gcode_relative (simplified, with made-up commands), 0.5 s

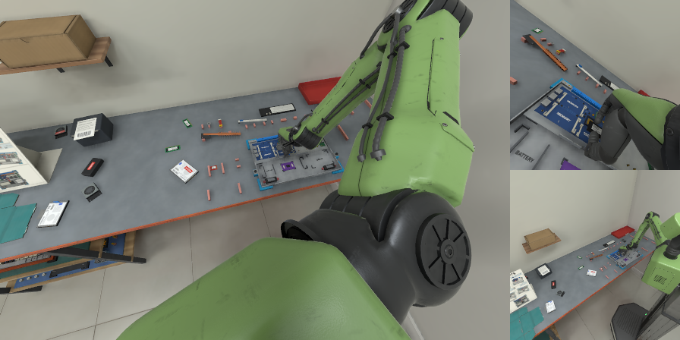R 434 -377 45, 2 -1 -100, 95 -32 3, 8, tips 18 29 106, 18 61 108, 7 44 70, -10 41 62. Base. Camera 108 -36 627, 44 -27 -86, -53 -85 0

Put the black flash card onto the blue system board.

G91 G1 X-0.5 Y0.5 Z-15.8 A0.0 B0.0 C0.0 S6.9
